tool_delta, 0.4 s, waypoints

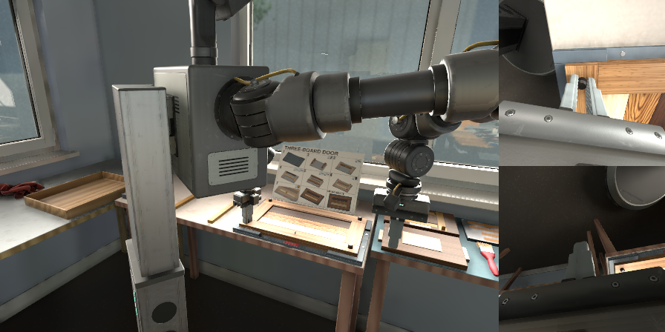R 342 381 615, 0 100 0, -90 0 44, 0. L -5 548 1043, 0 100 0, 67 0 74, 14. Base. Camera 593, 0 30 95, 100 0 0

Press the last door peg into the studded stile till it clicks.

R499500500499500500501 L501500501501500500531 B500500500
